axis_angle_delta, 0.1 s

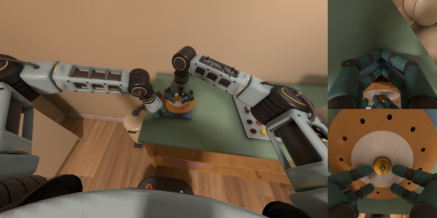R 499 -24 42, 0 0 -100, 4 -100 0, 28, tips 19 -22 109, 19 22 109, -19 22 109, -19 -22 109. L 433 66 25, 20 -21 -96, 72 69 0, 0, tips 18 5 130, 19 -8 130, -19 -8 129, -19 6 129. Base. Camera 127 8 460, 60 6 -80, 11 -99 0

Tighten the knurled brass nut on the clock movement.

right position: 0.4 -1.0 -0.1; rotation: 0.00 0.00 1.00 34.0; gripper: 2.8; thumb: 0.0 0.0 0.0; index: 0.0 0.0 0.0; middle: 0.0 0.0 0.0; ring: 0.0 0.1 0.0
left position: -0.1 0.1 -0.4; rotation: 0.60 0.80 0.04 0.6; thumb: 0.0 -0.2 -0.1; index: 0.0 0.3 -0.2; middle: 0.0 0.3 -0.1; ring: 0.0 -0.2 0.0
base: 0.0 0.0 0.0
